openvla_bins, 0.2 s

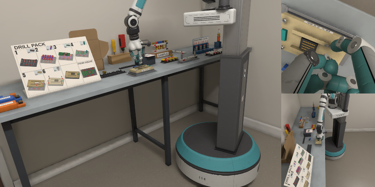R -12 -199 1376, 17 88 44, -98 18 2, 13, tips 0 11 130, 19 -6 147, -14 -18 86, 8 -6 110, -20 -6 147. Base. Camera 1183, -8 -94 -34

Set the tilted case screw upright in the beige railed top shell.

127 128 127 131 96 90 44 128 128 127 128 128 128 128 128 128 128 128 128 128 128 128 128 128 128
